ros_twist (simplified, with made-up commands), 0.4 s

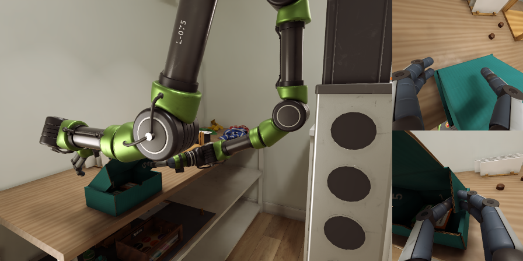R 545 -74 108, 94 29 -15, 28 -96 -8, 0, tips 0 -8 145, 12 7 145, -12 8 147. L 622 114 151, 53 -43 -73, -35 -90 27, 89, tips 0 54 145, 12 -53 147, -12 -52 146. Base. Camera -124 592 407, 55 -82 -18, -83 -55 -3

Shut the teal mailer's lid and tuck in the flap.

right_twist: {linear: {x: 0.000, y: -0.001, z: 0.000}, angular: {x: 0.00, y: 0.00, z: 0.00}}
right_gripper: {position: 0.000}
right_thumb: {thumb_x: 0.000, thumb_y: 0.000, thumb_z: 0.000}
right_index: {index_x: 0.000, index_y: 0.000, index_z: 0.000}
right_middle: {middle_x: 0.000, middle_y: 0.000, middle_z: 0.000}
left_twist: {linear: {x: 0.051, y: -0.187, z: -0.079}, angular: {x: -0.04, y: 0.50, z: -0.36}}
left_gripper: {position: 0.090}
left_thumb: {thumb_x: 0.000, thumb_y: 0.000, thumb_z: 0.000}
left_index: {index_x: 0.000, index_y: 0.000, index_z: 0.000}
left_middle: {middle_x: 0.000, middle_y: 0.000, middle_z: 0.000}
cmd_vel: {linear: {x: 0.000, y: 0.000}, angular: {z: 0.000}}
